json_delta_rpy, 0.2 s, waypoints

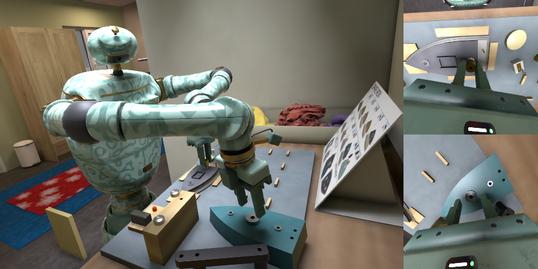R 681 -240 905, 8 15 -99, 87 -50 0, 44. L 440 8 872, 0 0 -100, 27 96 0, 21. Base. Camera 824 -659 1226, -48 82 -31, 88 46 -13

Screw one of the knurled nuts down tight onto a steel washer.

{"right": {"position": {"x": 0.0, "y": 0.1, "z": 0.0}}, "left": {"position": {"x": -0.8, "y": -0.1, "z": -5.6}, "grip": 0.15}}
